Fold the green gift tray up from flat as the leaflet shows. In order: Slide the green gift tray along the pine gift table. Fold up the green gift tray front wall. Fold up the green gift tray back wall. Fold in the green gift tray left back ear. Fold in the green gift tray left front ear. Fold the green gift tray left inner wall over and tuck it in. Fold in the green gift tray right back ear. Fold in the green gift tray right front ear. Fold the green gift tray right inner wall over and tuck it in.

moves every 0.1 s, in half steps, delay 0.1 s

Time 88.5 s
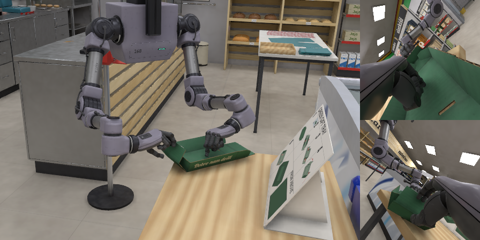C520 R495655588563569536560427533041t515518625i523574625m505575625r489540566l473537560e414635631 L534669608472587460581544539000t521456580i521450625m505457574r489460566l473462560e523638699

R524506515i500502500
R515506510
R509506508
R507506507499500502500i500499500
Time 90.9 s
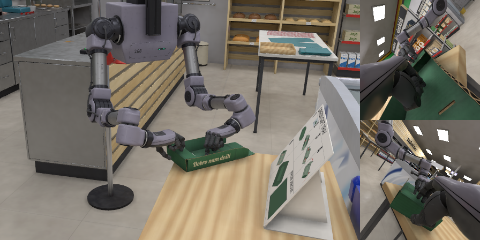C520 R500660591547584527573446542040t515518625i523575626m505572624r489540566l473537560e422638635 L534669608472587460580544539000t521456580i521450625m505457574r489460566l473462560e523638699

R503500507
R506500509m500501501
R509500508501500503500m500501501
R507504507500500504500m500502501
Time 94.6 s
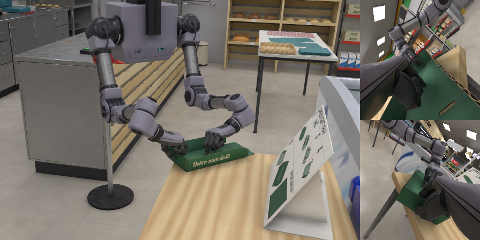C520 R501665592520597512584476548010t515540622i522565625m505566625r488541561l473539555e436639641 L534669608471587460580544539000t521456580i521451625m505457574r489460566l473462560e523638699

Rt502514495i499491498m500491497r500500499
Rt502515494i499490497
R505500503t502516493i499489497m500490496 Li500497500
R509496504498502499500t502517493i499488497m500489496
Rt502519492r500500499l500500499 Li500496501
R502498501501500498500t503521491i499489496m500489496
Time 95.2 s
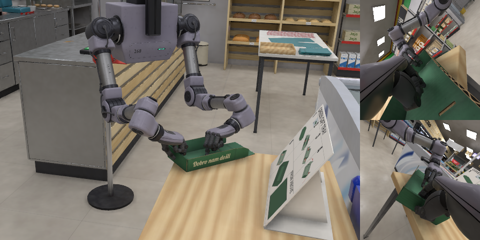C520 R501665592521597511585477548009t515540623i522564625m505564625r488541560l473539554e436639642 L534669608472587460580544539000t521456580i520452625m505457574r489460566l473462560e523638699

R498498499
Rt503523489i499488496m500489495 Li501494501
Rt504524488i499486495m500487494r500501499
hold
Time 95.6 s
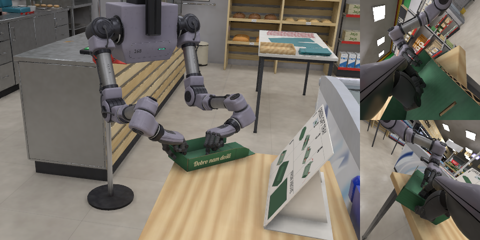C520 R501665592521597512584476548009t515540622i522564625m505564625r488541559l473539553e436639641 L534669608472587460581544539000t521456580i520452625m505457574r489460566l473462560e523638699

Rt504526487i499485495m500486494l500501499 Li501494501
Li501493501
Rt504527486i499484495m500485494r500500499
Rt505528485m500486493
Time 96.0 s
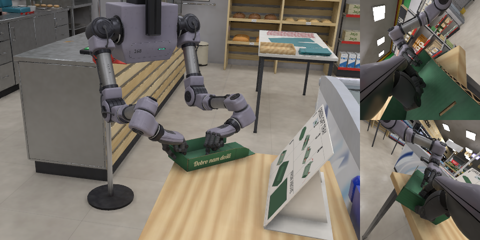C520 R501665592521597512585476548007t515541622i522562625m505563625r488542558l472540553e436639641 L534669608472587460581544539000t521456580i521452625m505457574r489460566l473462560e523638699

Rt505530484i499485495m500486494l500500499
Rt505531483m500487494 Li501493501
Ri499486494m500487494 Li501493501
hold
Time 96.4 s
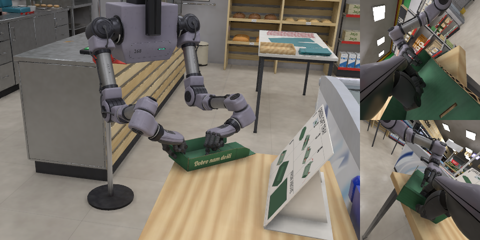C520 R501665592521597512585476548000t515545621i522559624m505560624r488542557l472540552e436639641 L534669608472587460581544539000t521456580i521451625m505457574r489460566l473462560e523638699

Rt506530482i499484493m500485493r500501499
R500502500 Li501493501
R498504499
R497504498 Li501493501
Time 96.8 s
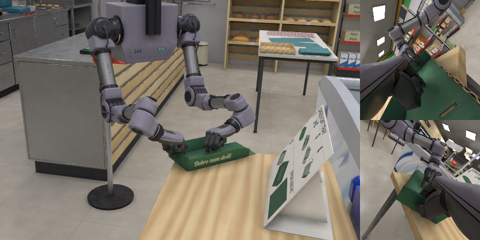C520 R501665592521597512584476548000t515545621i522559624m505560624r488543556l472540552e436639641 L534669608472587460581544539000t521456580i521450625m505457574r489460566l473462560e523638699

R497502498
R497502498
hold
hold
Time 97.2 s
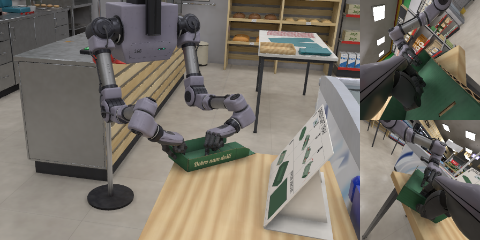C520 R501665592521597512584476548000t515545621i522560624m505560624r488543556l472540552e435639641 L534669608472587460581544539000t521456580i521449626m505457574r489460566l473462560e523638699

R499504502499500502500t505525487i499486495m500487494 Li500496501
R501506503498500503500t502510496i500495498m500495498
R501510503497500508500t500499500i500501500m500500501 Li500495501
R502512504495502511500m500501500 Li500496501
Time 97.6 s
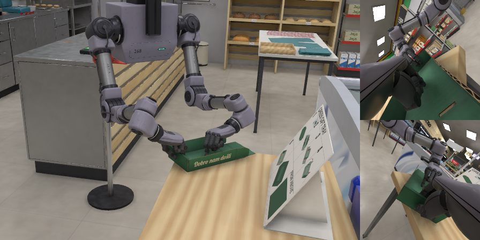C520 R501666591520597511585477548001t515545621i522561625m505561624r488543556l472540552e437639642 L534669608472587460580544539000t521456580i521449626m505457574r489460566l473462560e523638699

R504516505494502513500t500499500
R502518504493500515500
R502520504493500515500 Li500497500
R501522506495500516500
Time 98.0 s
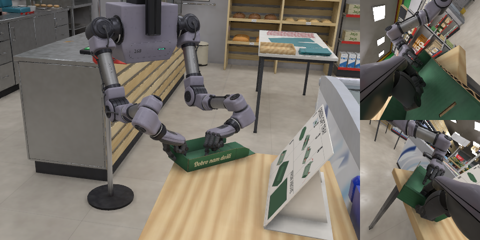C520 R501666591512599505586487549004t515543622i522562625m505562625r488543555l472540552e441638644 L534669608472587460580544539000t521456580i521449626m505457574r489460566l473462560e523638699

hold
Rt500502499r500500502
Rt500503499m500499500
Rm500498500r500500503
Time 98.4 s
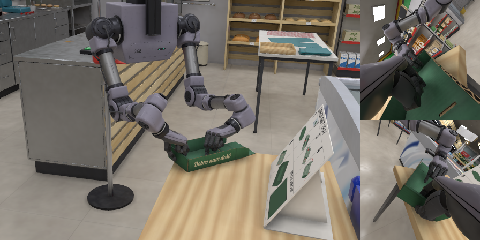C520 R502667591508600501587492549004t515542622i522561625m505562625r488543555l472540552e444638645 L534669608471587460580544539000t521456580i521450625m505457574r489460566l473462560e523638699

Rt500500499i500503500m500501500
R498514506t499492500i501507500m500506500r500500505l500499502
R500506504505500503500t499483502i501510501m500511500r500499507l500499504
R500502504508500498500t500483503m500507501r500498508l500499505
R498496503509500494500t501490502i500503500m500502500r501497510l500499505 L499496502
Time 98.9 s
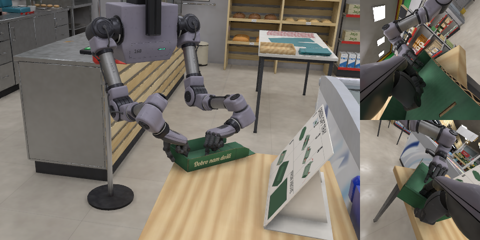C520 R502667592509600504587490549028t514528623i523571625m505571625r488542561l473539555e443638645 L534669608472587460580544539000t521456580i521450625m505457574r489460566l473462560e523638699

R499482502508500491500i500499500m500499500r500498510 L499472502
R501464503509500487500r500500508l500499502 L502444504i500498500
R500442500511500483500t500499500r500501500 L510424507502500504500i500501500
R499428497513500480500r500500496l500500501 L516418513503500509500i500501500
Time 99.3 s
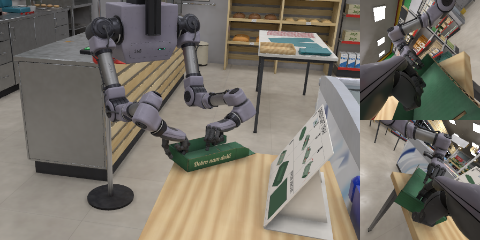C520 R502659592518598510585479548031t515524624i523570625m505570625r489541571l473537559e438638641 L534659609471587461580545540000t521456580i520452625m505457574r489460566l473462560e523638699

R514426497513500475500 L521422523505500518500i500501500
R528434501512500477500 L523432538507500526500
R522458502510500485500r500500499 L513446558505492529500
R509486501 L497462574500484529500
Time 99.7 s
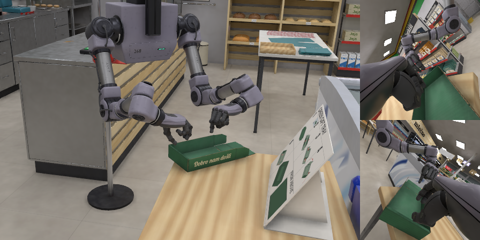C520 R506645592532593518581463546031t515524624i523570625m505570625r489540567l473538560e436636636 L538643617458583462571555544000t521456580i520453624m505457574r489460566l473462560e532639706

L477482583496480528500
L472492580494480525500
L482498550495488516500
L494500517
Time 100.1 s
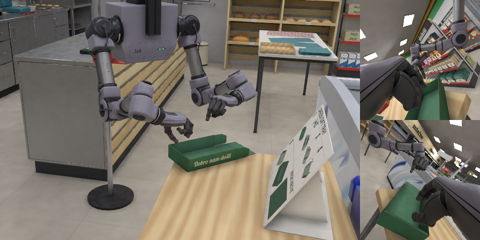C520 R506645593533593519581462545031t515524624i523570625m505570625r489540566l473538560e435636636 L533640632452575454555567550000t521456580i520453624m505457574r489460566l473462560e532646728

hold
hold
hold
hold
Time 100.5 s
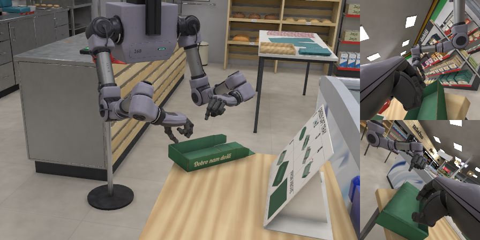C520 R506645592533593519581463545031t515524624i523570625m505570625r489540566l473538560e435636636 L533640632451574454555567550000t521456580i520453624m505457574r489460566l473462560e532646729

R503500499
L500500500
hold
hold
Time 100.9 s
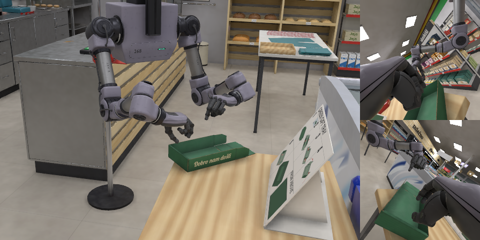C520 R506645592533593519581463545031t515524624i523570625m505570625r489540566l473538560e436636636 L533640632451574454555567550000t521456580i520453624m505457574r489460566l473462560e532646729

hold
Li500499500
Lt499500508i501491503m500500504
Lt498507527i502477505m500498520
Lt496530541i504458503m500478542
Lt495553532i505453497m500445543
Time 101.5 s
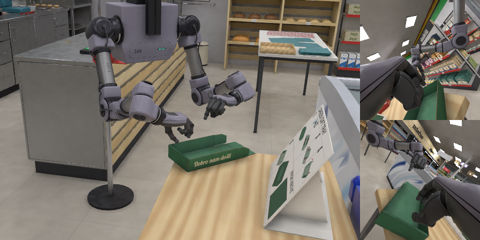C520 R506645592533593519581463545031t515524624i523570625m505570625r489540566l473538560e436636636 L533640632451574454555567550000t520459600i522436629m505456589r489460566l473462560e532646729

Lt496547514m500448526
Lt499525500i502484496m500463507
Lt500509498m500484500
hold
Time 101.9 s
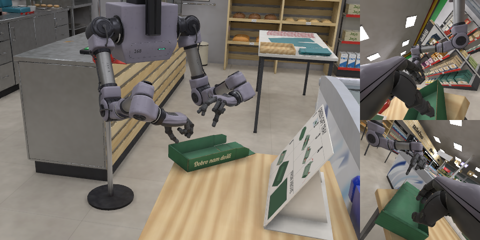C520 R506645592533593519581463545031t515524624i523570625m505570625r489540566l473538560e436636636 L533640632451574454555567550096t515509624i526395625m505399626r489460566l473462560e532646729

hold
Ri500501500
Rt517508500i501514501m500506502r500500502
Rt542527491i504536496m500529504r501498517l500499508
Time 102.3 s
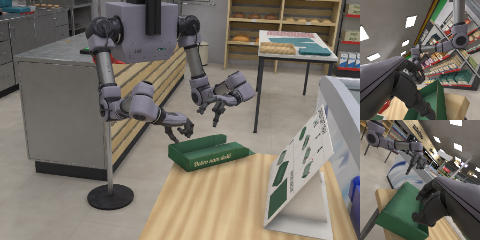C520 R506645592533593519581463545033t520525624i523574626m505571626r489540567l473538560e436636636 L533640632451574454555567550096t515512623i526395624m505394625r489460566l473462560e532646729

Rt549546475i506555485m500560494r499527548l499510531
Rt530558461i506552476m500569477r494580544l491548542
Rt498554460i503530481m500542481r491597512l484576521
Rt488533476i501512489m500521484r493572481l485569492
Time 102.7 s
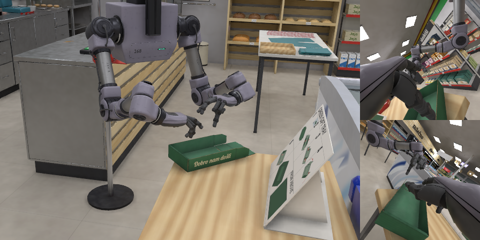C520 R506645592533593519581463545037t570588585i529636605m505644611r483613618l464585605e436636636 L533640632451574454555567550096t515512623i526395624m505394625r489460566l473462560e532646729

Rt490513491i500503497m500508493
Rt498498503i499492507m500495504r499506495
Rt496484510i496461524m500455521r502478514l502493506
Rt487471512i492428525m500409504r507426515l510455516
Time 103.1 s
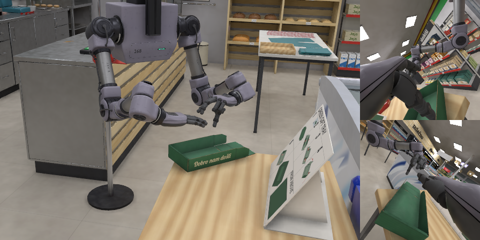C520 R506645592533593519581463545018t559596581i528625614m505634617r481635606l457618590e436636636 L533640632451574454555567550096t515512623i526395624m505394625r489460566l473462560e532646729

Rt474460506i492423511m500410463r508405477l516424494
Rt469461496m500447449r505432450l513434465
Rt476472493i498479496r501476455l506468459
Ri500495498l501494477
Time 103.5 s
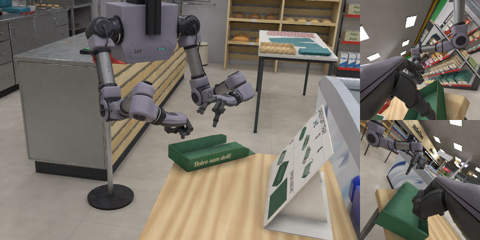C520 R506645592533593519581463545000t530550587i520544623m505544577r489540571l473537568e436636636 L533640632451574454555567550096t515512623i526395624m505394625r489460566l473462560e532646729

Rt493495495i500503501
R508502503t494498496l500500497 L502504504500496500500t500498501i500502501m500502500
R538510515494500501500t498498498 L508514517498488503500t500495501i499505501m500505500
R567522529491498503500t498499498 L515524529497482505500t500492501i499508501m500508500
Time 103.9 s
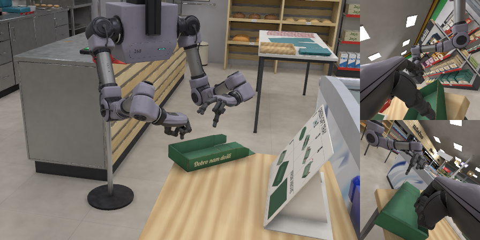C520 R509646593532593517581464546000t523544582i520547624m505544575r489540567l473537560e439636638 L534641633452573451552568551096t515510624i526398625m505397625r489460566l473462560e532646733

R576540537491498503500 L519532529498484503500t500490501i499509500m500510500
R565554532492498502500 L516532520t500489501i499510500m500511500
R542570520 L511532509t500492500i499510500m500511500
R523578512 L511532505i499510500m500511500
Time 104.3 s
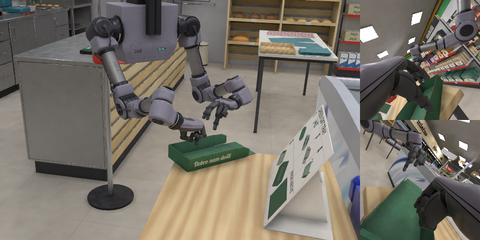C520 R523658600531594513581467549000t521544580i520547624m505544575r489540567l473537559e452635647 L537648637454572447547570554071t516496626i524411626m505410625r489460566l473462560e533646742

R510566507 L509532504t499498498i499510500m500510500
R503548502 L508528503500498500500t499495500i499510500m500510500
R500534500 L504516500t500492500i500504500m500505500
R500524500 Lt500490500i500504500m500505500
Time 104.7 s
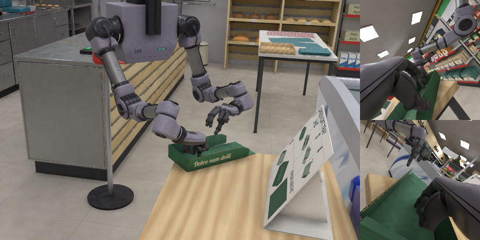C520 R524669601531594513581467549000t521544580i520547624m505544575r489540567l473537559e451636648 L539653638455572447547570554054t515491625i523422626m505422625r489460566l473462560e534646743

Ri500498499 Lt500501500i500502500m500501500
R498514499 L502500501t501490500i499508499m500507499r500500499l500500499
Lt500499500i500501500m500501500r500499500l500500499
Ri500499500 Lt500495500i500499500r500499500l500500501
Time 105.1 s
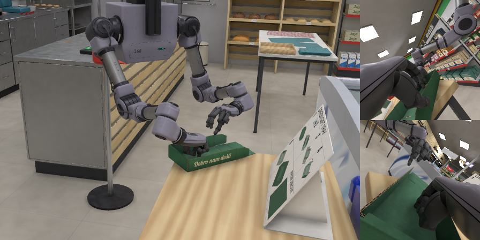C520 R525669601531594513580467549000t521544580i520546624m505544575r489540567l473537559e451636648 L539654638455572447547570555041t515484625i523428625m505427625r489460566l473462559e534646744

Ri500500501 Lt500498500r500500501l500500501
Ri500498500
Ri500501500 L500498500
L501498498
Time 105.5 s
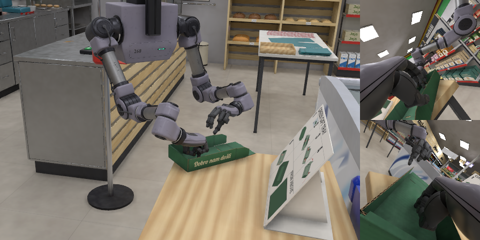C520 R524669601531594513581467549000t521544580i520547624m505544575r489540567l473537559e451636648 L539653638455572447547570555042t515482625i523425626m505425625r489460567l473462560e534646743

Lr500500499
Ri500503501
Ri500503501
hold
L514508497501502498500
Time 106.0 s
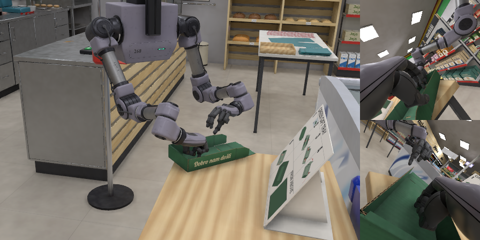C520 R524669600531594513581467549000t521544580i520548625m505544575r489540567l473537559e451636648 L539653638455572447547570555042t515482625i523425626m505425625r489460566l473462560e534646743

Ri500503501 L535522489505502496500
L544522476505504496500
L536512463502508497500
Ri500502501 L517502456501512498500t499500500
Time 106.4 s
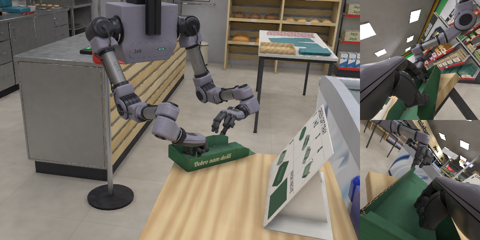C520 R524669600531594513581467549000t521544580i520548625m505544575r489540567l473537559e451636648 L546657633454574450550567554042t516482625i523425626m505425625r489460566l473462560e539644735

Ri500501500 L500500452500514500500
Ri500499499 L484502454500516500500
Ri500498499 L473502461500518500500
R499514502i499494498 L463502469501520498500t499500499
